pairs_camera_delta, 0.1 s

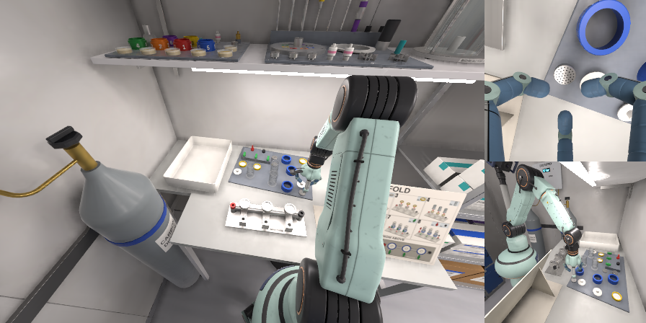R 314 121 813, 0 72 69, 35 -65 68, 39, tips 0 -27 132, 24 14 132, -24 14 132. Base. Camera 724, 0 -72 -69

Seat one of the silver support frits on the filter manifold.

position x=+7 y=+7 z=+8 rotation rx=+0.0 ry=+5.1 rz=+4.8 grip=+1 thumb thumb_x=+0 thumb_y=+0 thumb_z=+0 index index_x=+0 index_y=+0 index_z=+0 middle middle_x=+0 middle_y=+0 middle_z=+0 | base forward=+0 left=+0 turn_left=+0.0
